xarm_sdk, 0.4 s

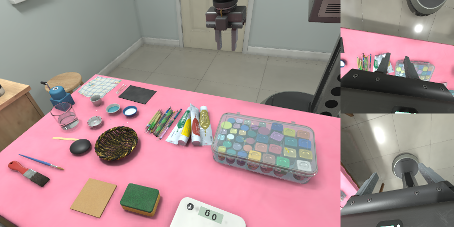R 451 70 327, 0 0 -100, 0 -100 0, 110. L 388 653 248, -7 -11 -99, -100 8 6, 38. Camera 238 1338 581, 38 -64 -66, -90 -42 -11
right.set_servo_cartesian([451.5, 69.9, 327.1, 180.0, 0.0, 0.0])
right.set_gripper_position(850)
left.set_servo_cartesian([388.3, 653.0, 248.3, 176.6, -6.5, -94.0])
left.set_gripper_position(291)

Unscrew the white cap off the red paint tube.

right.set_servo_cartesian([451.7, 69.7, 327.0, 180.0, 0.0, 0.0])
left.set_servo_cartesian([389.5, 722.1, 239.3, 175.3, -9.0, -136.8])
